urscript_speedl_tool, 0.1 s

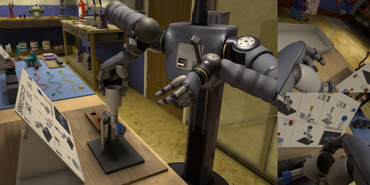R -79 280 756, 0 100 0, -97 0 25, 45, tips 13 16 124, 24 76 125, 5 75 125, -10 43 56, -22 42 51. L 66 267 672, -90 43 -10, -11 0 99, 23, tips 16 -20 125, 15 -74 126, 6 -43 74, -10 -40 66, -22 -39 59. Base. Camera 1311, 0 35 94, 100 -1 0

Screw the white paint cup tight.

speedl(in_tool([-0.012, 0.002, 0.001, 0.11, -0.05, 0.24]), a=5) # right
rq_move(175) # right
set_thumb([0.000, 0.000, 0.000]) # right
set_index([0.000, 0.000, 0.000]) # right
set_middle([0.000, 0.000, 0.000]) # right
set_ring([0.000, 0.000, 0.000]) # right
set_little([0.000, 0.000, 0.000]) # right
speedl(in_tool([0.000, 0.000, 0.000, 0.00, 0.00, 0.00]), a=5) # left
rq_move(193) # left
set_thumb([0.000, 0.000, 0.000]) # left
set_index([0.000, 0.000, 0.000]) # left
set_middle([0.000, 0.000, 0.000]) # left
set_ring([0.000, 0.000, 0.000]) # left
set_little([0.000, 0.000, 0.000]) # left
set_base([0.000, 0.000, 0.00])
